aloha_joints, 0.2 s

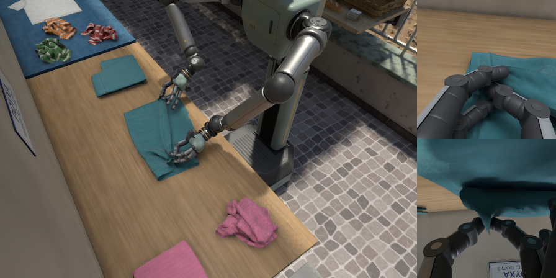R joints 92 36 -147 120 32 -73 13, 581 -178 902, 88 -1 -48, 1 100 0, 1, tips 0 -10 145, 23 81 144, 0 8 146, -23 78 145. L joints 91 27 -146 94 18 -59 -148, 721 183 890, 94 -1 -35, -1 -100 0, 0, tips 0 5 140, 23 16 138, 0 -10 149, -23 15 138. Torso joints 758. Base. Camera 1011 871 1898, -36 -53 -77, -83 56 -1
[1.586, 0.476, -2.545, 1.640, 0.317, -1.033, -2.584, 0.00, 0.000, 0.005, 0.140, 0.023, 0.016, 0.138, 0.000, -0.010, 0.149, -0.023, 0.015, 0.138, 1.603, 0.635, -2.572, 2.097, 0.566, -1.274, 0.222, 0.01, 0.000, -0.010, 0.145, 0.023, 0.081, 0.144, 0.000, 0.008, 0.146, -0.023, 0.078, 0.145, 0.758, 0.000, 0.000, 0.000]

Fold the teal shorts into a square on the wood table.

[1.616, 0.498, -2.537, 1.679, 0.300, -1.036, -2.589, 0.00, 0.000, -0.012, 0.128, 0.023, 0.016, 0.138, 0.000, 0.016, 0.136, -0.023, 0.016, 0.138, 1.590, 0.694, -2.514, 2.133, 0.569, -1.274, 0.145, 0.00, 0.000, 0.021, 0.124, 0.023, 0.081, 0.144, 0.000, -0.036, 0.112, -0.023, 0.077, 0.145, 0.758, 0.000, 0.000, 0.000]
